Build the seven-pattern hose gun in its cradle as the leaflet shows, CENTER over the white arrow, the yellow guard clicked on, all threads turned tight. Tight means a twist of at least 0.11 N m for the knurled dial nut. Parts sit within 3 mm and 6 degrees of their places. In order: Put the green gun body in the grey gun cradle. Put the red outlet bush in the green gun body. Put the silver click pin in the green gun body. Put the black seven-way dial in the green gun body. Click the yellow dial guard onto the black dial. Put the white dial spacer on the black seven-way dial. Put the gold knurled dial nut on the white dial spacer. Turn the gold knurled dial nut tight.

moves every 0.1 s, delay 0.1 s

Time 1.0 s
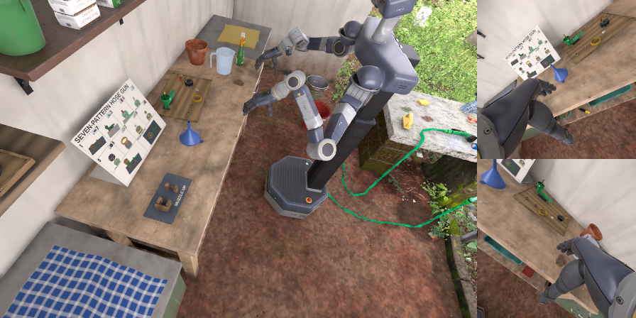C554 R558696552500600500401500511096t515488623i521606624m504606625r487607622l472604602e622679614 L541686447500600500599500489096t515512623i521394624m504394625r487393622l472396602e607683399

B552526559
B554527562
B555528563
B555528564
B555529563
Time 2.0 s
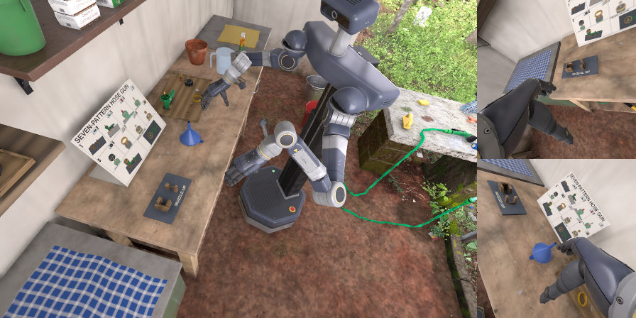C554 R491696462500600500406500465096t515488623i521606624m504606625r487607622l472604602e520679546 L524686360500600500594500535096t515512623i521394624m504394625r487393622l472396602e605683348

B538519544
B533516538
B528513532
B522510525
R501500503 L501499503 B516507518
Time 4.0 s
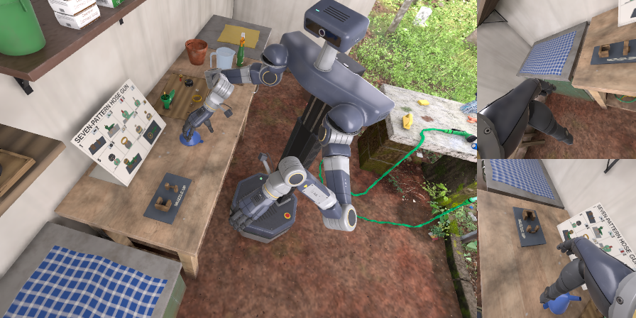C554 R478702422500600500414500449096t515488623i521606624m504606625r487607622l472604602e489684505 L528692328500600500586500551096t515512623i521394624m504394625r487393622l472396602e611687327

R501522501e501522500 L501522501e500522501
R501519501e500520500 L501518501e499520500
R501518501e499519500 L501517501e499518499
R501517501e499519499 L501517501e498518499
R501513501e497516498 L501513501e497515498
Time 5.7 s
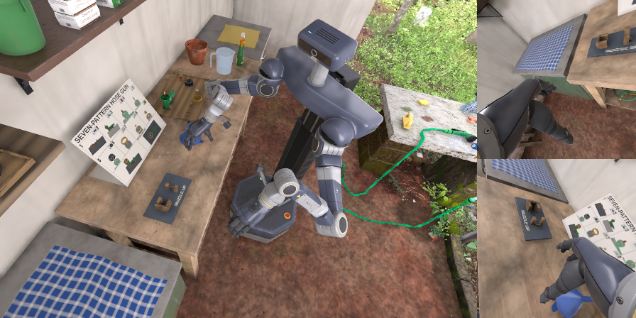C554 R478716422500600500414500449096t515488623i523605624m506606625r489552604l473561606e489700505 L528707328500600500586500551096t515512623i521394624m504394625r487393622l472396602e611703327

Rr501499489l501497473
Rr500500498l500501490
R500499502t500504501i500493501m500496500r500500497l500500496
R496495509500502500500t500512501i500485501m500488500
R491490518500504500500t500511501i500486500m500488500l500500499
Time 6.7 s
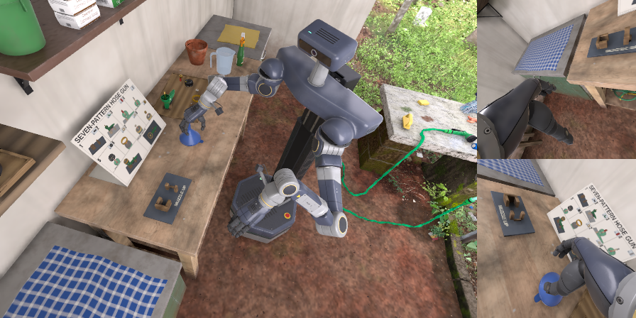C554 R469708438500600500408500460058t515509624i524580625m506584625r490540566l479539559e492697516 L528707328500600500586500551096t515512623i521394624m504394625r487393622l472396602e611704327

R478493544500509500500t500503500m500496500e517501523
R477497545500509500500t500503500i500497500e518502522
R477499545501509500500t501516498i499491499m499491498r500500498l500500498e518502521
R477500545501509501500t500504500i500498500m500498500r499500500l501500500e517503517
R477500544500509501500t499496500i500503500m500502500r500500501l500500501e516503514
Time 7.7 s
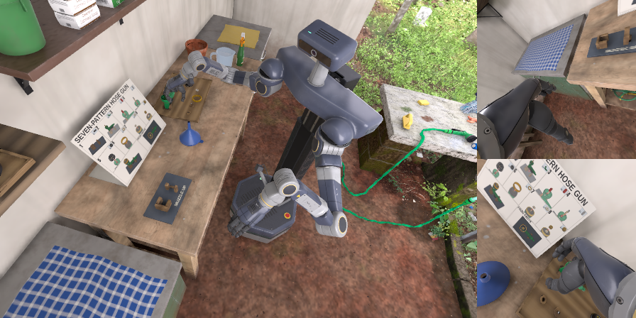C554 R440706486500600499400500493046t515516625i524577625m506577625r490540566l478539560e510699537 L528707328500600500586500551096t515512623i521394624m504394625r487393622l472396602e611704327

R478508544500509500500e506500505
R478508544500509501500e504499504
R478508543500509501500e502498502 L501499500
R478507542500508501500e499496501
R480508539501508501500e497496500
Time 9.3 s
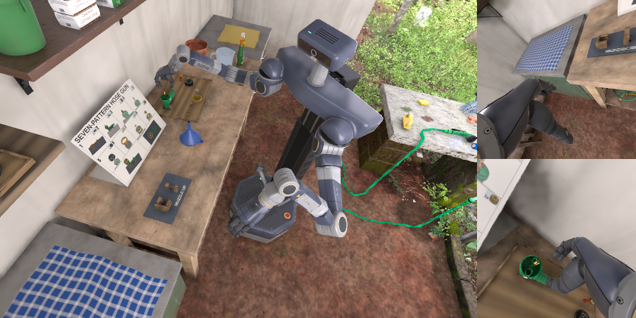C554 R420716521500600500402500518046t515516625i524577625m506577625r490540566l478539560e513699540 L528706328500600500586500551096t515512623i521394624m504394625r487393622l472396602e610703327

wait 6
R503510500500499500500
R505522501500497500500
R505527502500497500500
R504527501
R503526500e508512497
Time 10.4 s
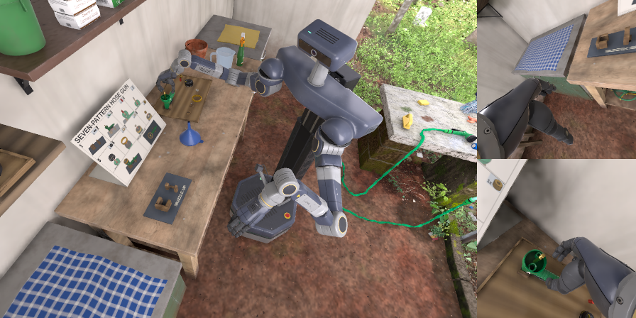C554 R421726522500600500401500515046t515516625i524577625m506577625r490540566l478539560e517706538 L528706328500600500586500551096t515512623i521394624m504394625r487393622l472396602e610703327

R502524500e507510498
R501522500e505509497
R501519499
R501509500
R502502500
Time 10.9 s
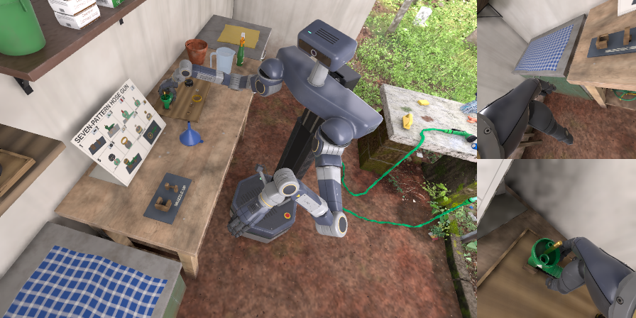C554 R421738522500600500401500515046t515516625i524577625m506577625r490540566l478539560e520710537 L528706328500600500586500551096t515512623i521394624m504394625r487393622l472396602e610703327

hold
R501499500t500506500i500496500m500496500
Rt500507500i500495500
Rt500507499i500495500m500496500
Rt500505499i500495500m500496500
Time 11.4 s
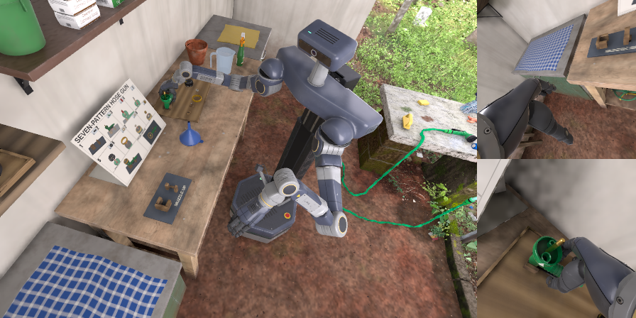C554 R421739522500600500401500515038t515521625i524574625m506574625r490540566l478539560e520710537 L528706328500600500586500551096t515512623i521394624m504394625r487393622l472396602e610704327

Rt500504500i500496500m500496500
Ri500496500m500496500
Rt500503500i500496500m500496500
Rt500504500i500496500m500496500
Rt500504500i500496500m500496500
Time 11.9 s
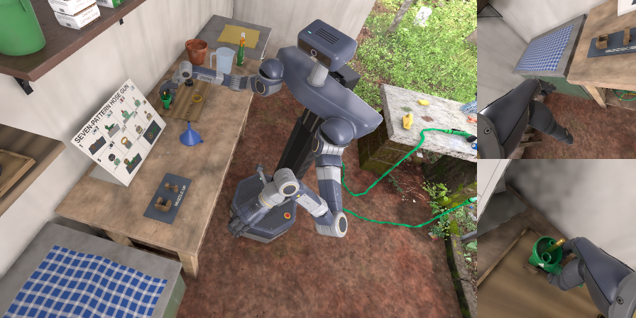C554 R421738522500600500401500515026t515527624i524567625m506568625r490540566l478539560e520710537 L528706328500600500586500551096t515512623i521394624m504394625r487393622l472396602e610704327

Rt500499500i500500501m500496500
Rt501507498i499497499m500498499r500500499l500500499
Rt501516496i499493498m500495498r500500497l501500497
Rt502522493i499490497m500492497
Ri499490497m500491496r500500497l501501497
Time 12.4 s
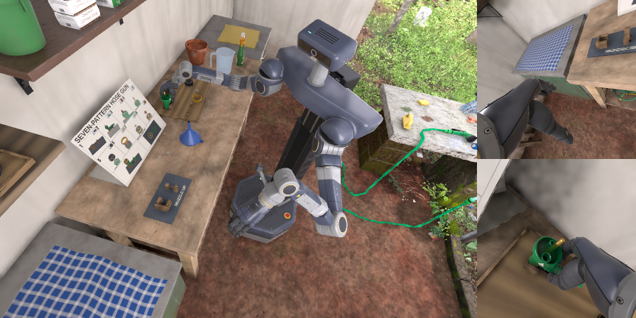C554 R421739522500600500401500515021t515529624i523565625m506566625r490540564l479539558e520710537 L528706328500600500586500551096t515512623i521394624m504394625r487393622l472396602e610704327

Rt502521493i499489497m500489496r500500497
Rr500500497l500500498
Rr500500497l500500498
R501497500
R501487500m499490496r500501497l500501498
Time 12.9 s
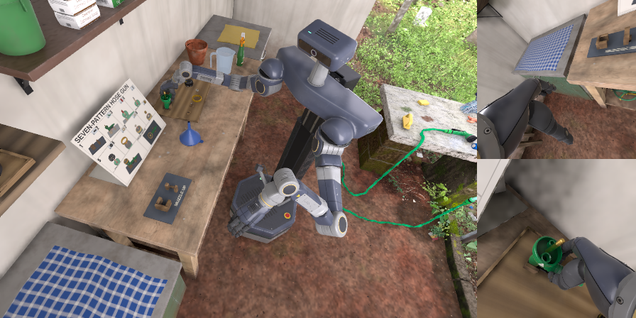C554 R421739522500600500401500515020t515530624i524565625m507565625r490540560l479540554e520710537 L528706328500600500586500551096t515512623i521394624m504394625r487393622l472396602e610703327

R501476499
R502470497
R504466492r500501498l500501498
R507465481
R509466471e487484501
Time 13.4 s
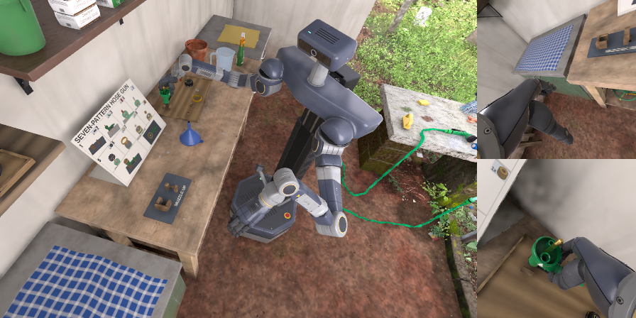C554 R422726520500600500401500515020t515530624i524565625m507565625r490541557l478541552e517705539 L528706328500600500586500551096t515512623i521394624m504394625r487393622l472396602e610704327

R511468463501501500500r499502499e485484499
R513471458e482486495
R514475455500501500500e480489491
R514477454e478488488
R514479453499501499500e476487486
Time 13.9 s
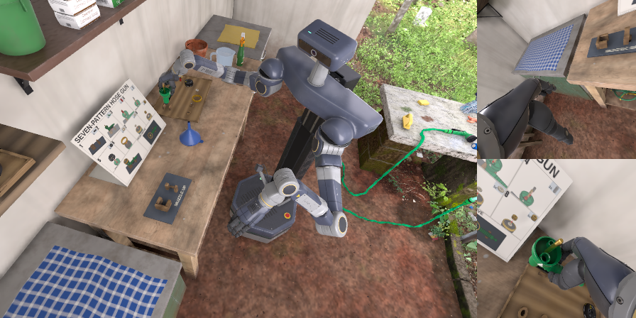C554 R429710500500600501401499516020t515530624i524565625m507565625r490543556l478542551e509698537 L528707328500600500586500551096t515512623i521394624m504394625r487393622l472396602e610704327

R514480452499501499500e474486482
R514482451500501500500e474486479
R513486451500501500500e474486476
R510491450
R507495448500501500500e474483470
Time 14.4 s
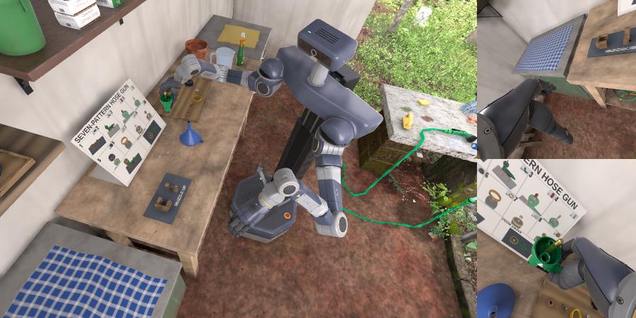C554 R437700470500600500402500518020t515530624i524565625m507565625r490543556l478542551e493690523 L528707328500600500586500551096t515512623i521394624m504394625r487393622l472396602e611704327

R505499447e477471475
R504501448500501500500e479472472
R504504449499501500500e481485464
R504507449499501500500e483494457
R504510449e487499457
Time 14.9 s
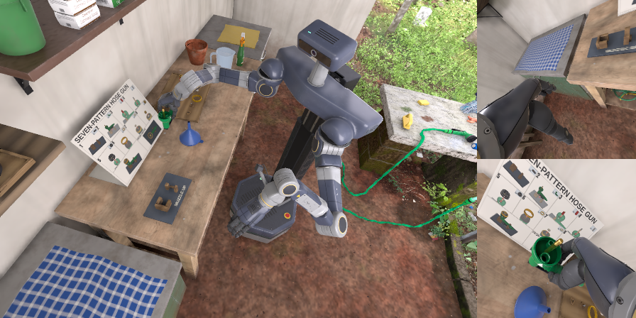C554 R440700444500600500402500520020t515530624i524565625m507565625r490543556l478542551e484680509 L528707328500600500586500551096t515512623i521394624m504394625r487393622l472396602e610704327

R504512450500501500500e490501456
R505513450e493501456
R504513450499501500500e496501455
R504513450e499500454
R504513450500501501500e502499452
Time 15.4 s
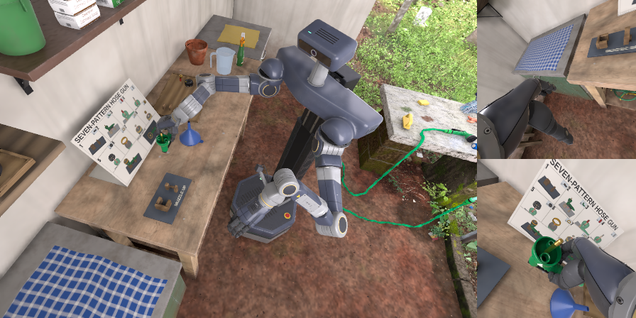C554 R443708413501600500403501522020t515530624i524565625m507565625r490543556l478542551e480680479 L528707328500600500586500551096t515512623i521394624m504394625r487393622l472396602e611703327

R504513450500501501500e506499452
R504513450t503521493e509497451
R504513450499501500500
R504513451
R504512451499501501500
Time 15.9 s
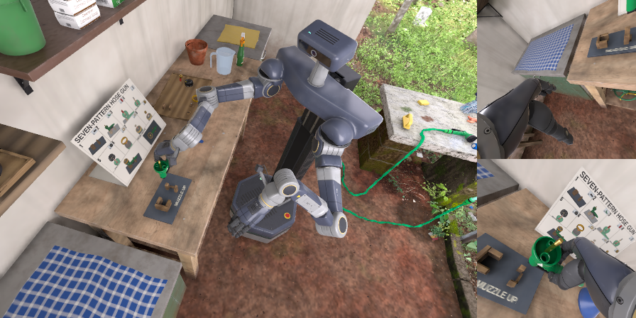C554 R446716384501600500403501524020t516530624i524565625m507565625r490543556l478542551e488678451 L528707327500600500586500551096t515512623i521394624m504394625r487393622l472396602e611704327

R503512455
R503513470
R501513487
R499508498
R500502502500501500500
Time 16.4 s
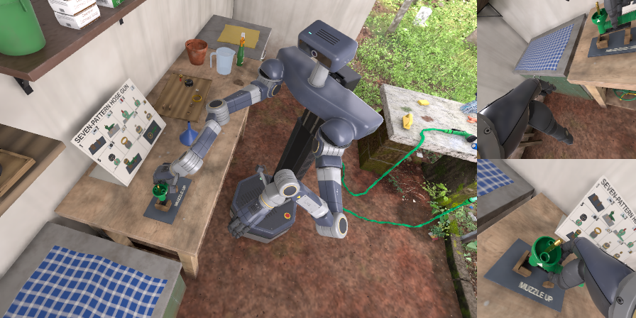C554 R448723367500600500403500525020t516530624i524565625m507565625r490543556l478542551e498677436 L528707327500600500586500551096t515512623i521394624m504394625r487393622l472396602e611703327

hold
hold
hold
hold
R500499504
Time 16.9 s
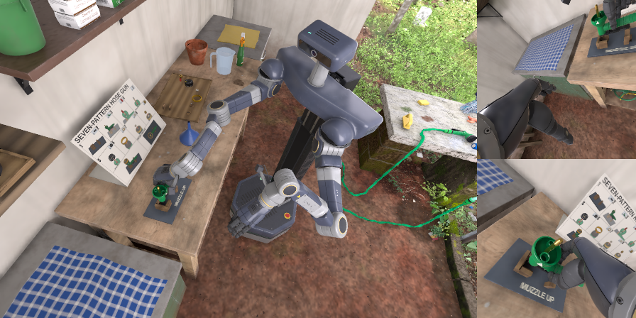C554 R448724366500600501403500526020t516530624i524565625m507565625r490543556l478542551e499677435 L528707327500600500586500551096t515512623i521394624m504394625r487393622l472396602e611703327

hold
R500499503
hold
hold
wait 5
R502504503498500500500
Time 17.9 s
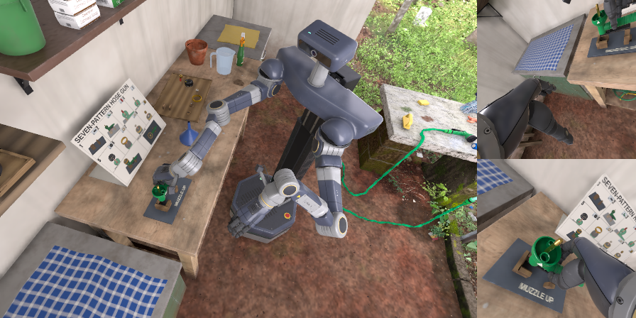C554 R448724367500600501403500526020t516530624i524565625m507565625r490543556l478542551e498678436 L528707327500600500586500551096t515512623i521394624m504394625r487393622l472396602e611704327

R502510504497500499500
R501511504
R501508503499500499500
R501508502
R501507501
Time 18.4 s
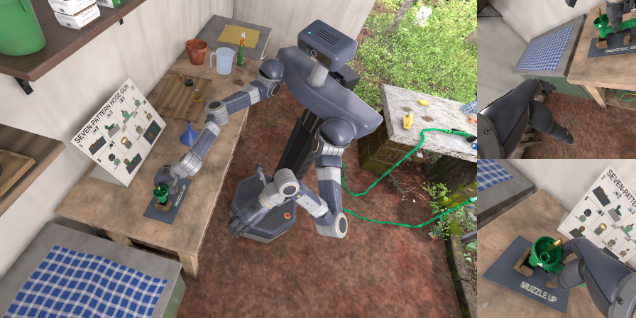C554 R448729368502600498403502526020t516530624i524565625m507565625r490543556l478542551e497681438 L528707328500600500586500551096t515512623i521394624m504394625r487393622l472396602e611704327

R501504501
hold
hold
hold
R501504501
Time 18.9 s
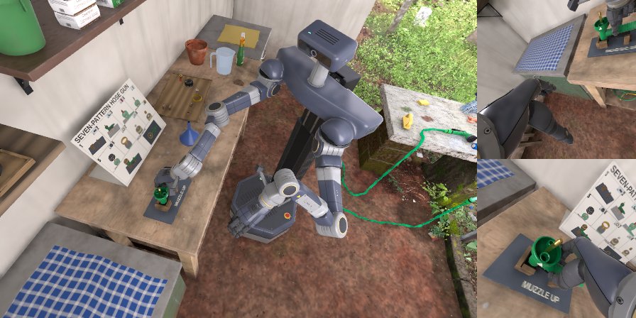C554 R448731368502600498403502526020t516530624i524565625m507565625r490543556l478542551e497682438 L528707327500600500586500551096t515512623i521394624m504394625r487393622l472396602e611704327

R500510499
R500513500
R501512501
R501509502
R500506502
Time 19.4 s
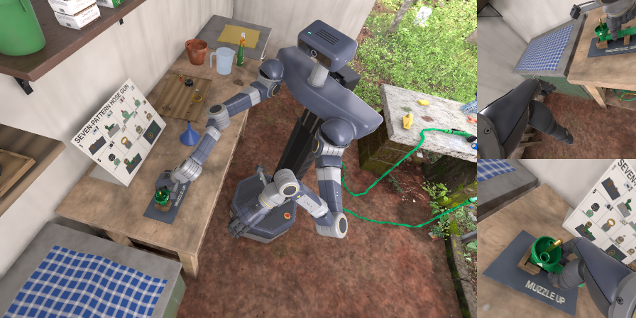C554 R448737367502600498403503526020t516530624i524565625m507565625r490543556l478542551e498684437 L528707327500600500586500551096t515512623i521394624m504394625r487393622l472396602e611704327

hold
R501500502
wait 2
Rt501511497i499495499m500495498
Rt500501500i500500501m500499500
Rt500499500i500501500m500501500
Rt500497500i500502500m500503500
Rt500497500i500504499m500504500
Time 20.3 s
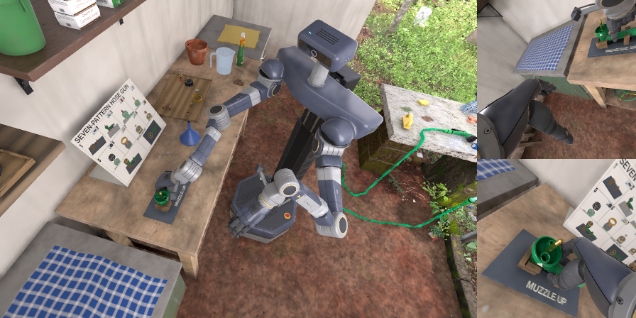C554 R448738367502600498403502526024t516527624i524566626m507567625r490543556l478542551e499685437 L528707327500600500586500551096t515512623i521394624m504394625r487393622l472396602e611704327

R501500502t500492500i500508500m500508500r500499502l500499501
Rt500491500i500509500m500508500r501496503l501497503
Rr500498506l501498505
Rr500499504
Rr500500503l500500502
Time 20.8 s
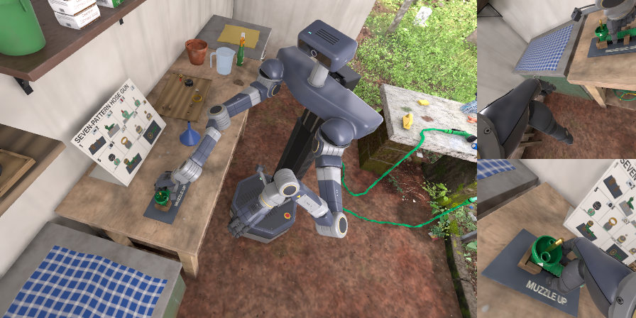C554 R448738367502600498403502526043t515518624i524576626m507576625r490540560l479539555e499685437 L528707327500600500586500551096t515512623i521394624m504394625r487393622l472396602e611704327

Rr500500502l500500502
Rr500500502
R501494502r500500502l500500502
R501485502r500500502
R501475503r500500502l501500502
R502466505500500501500r500500502
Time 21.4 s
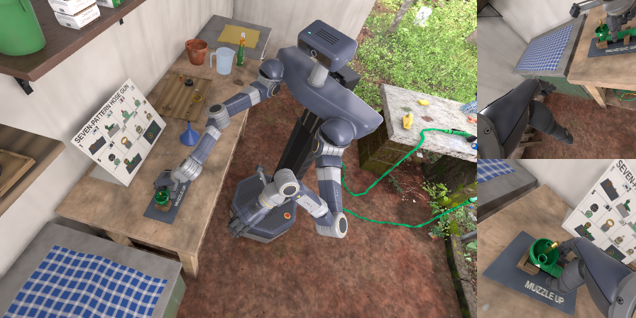C554 R448734367502600498403502526044t515517624i524576626m507576625r490540565l478539558e498684437 L528707327500600500586500551096t515512623i521394624m504394625r487393622l472396602e611704327

R502462506501500501500
R502462507502500501500
R502469507e497484501
R502479505e498488501
R501489503e500493499
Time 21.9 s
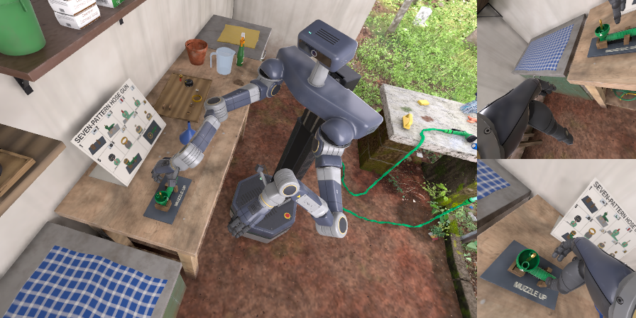C554 R449716370500600500403500526044t516517624i524576626m507576625r490540566l479539559e495676439 L528707327500600500586500551096t515512623i521394624m504394625r487393622l472396602e611703327

R501496502
hold
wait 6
Ri499501500
Rt499494501i498508501m499490495
Rt499484501i495518501m498478482
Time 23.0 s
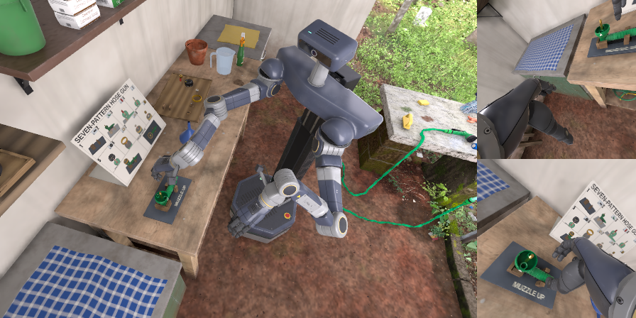C554 R449714370500600500403500526044t515517624i524577626m507576625r490540566l479539559e495674439 L528707327500600500586500551096t515512623i521394624m504394625r487393622l472396602e611703327

Rt500476499i495522499m499471464
Rt500478498i494519497m501479461
Rt500486498m501491472
Ri497505498m501499488
Rm500500495
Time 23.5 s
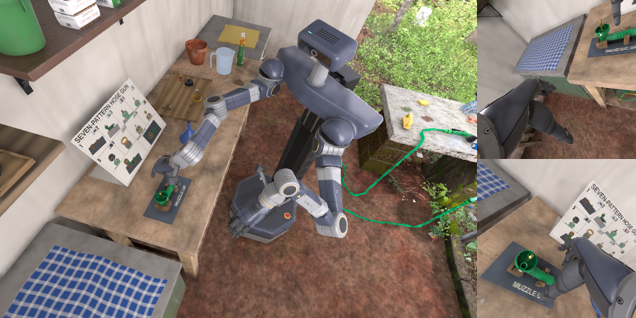C554 R449714370500600500403500526070t515489623i516605624m506543578r490540566l479539559e495674439 L528707327500600500586500551096t515512623i521394624m504394625r487393622l472396602e611703327

hold
R501499507t500507502i500488502
R500497518500499500500t500515501i500482502
R498495533500498500500t500515501i500484501
R498494546500497500500t500510500i500489500
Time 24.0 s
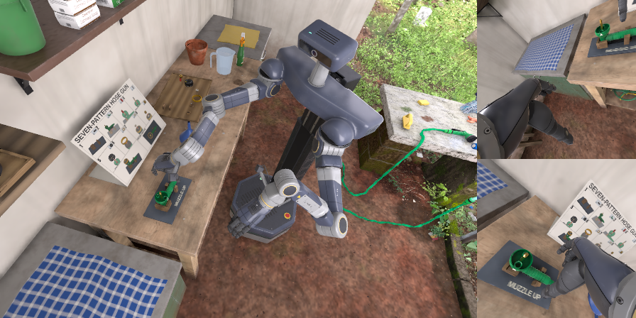C554 R448713375500600500403500525053t515499625i515591626m506543575r490540566l479539559e492675443 L528707327500600500586500551096t515512623i521394624m504394625r487393622l472396602e611703327

R498493554500497500500t500510500i500488500e480510551
R498493556500497500500t500512500i500488500e484507553
R498493556500497499500i500488500e489506553
R498493555501497499500t500509500i500490500e494507551
R497493555501497499500t500509500i500494500e498506550
